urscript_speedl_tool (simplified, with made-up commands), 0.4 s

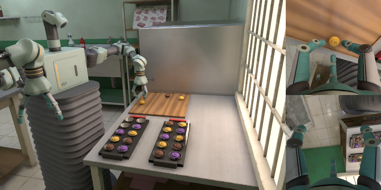R -398 344 758, 0 100 0, 81 0 59, 142, tips 0 -82 147, 71 41 147, -71 41 147. L -37 551 1443, 0 100 0, 58 0 -82, 49, tips 0 33 147, 28 -16 147, -28 -17 147. Base. Camera 623, -2 35 94, 100 5 0

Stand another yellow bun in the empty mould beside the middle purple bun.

right: speedl(in_tool([0.000, 0.000, 0.000, 0.00, 0.00, 0.00]), a=5)
right: rq_move(0)
right: set_thumb([0.000, 0.000, 0.000])
right: set_index([0.000, 0.000, 0.000])
right: set_middle([0.000, 0.000, 0.000])
left: speedl(in_tool([-0.004, 0.002, 0.001, 0.00, 0.00, 0.00]), a=5)
left: rq_move(167)
left: set_thumb([0.000, 0.000, 0.000])
left: set_index([0.000, 0.000, 0.000])
left: set_middle([0.000, 0.000, 0.000])
set_base([0.000, 0.000, 0.000])
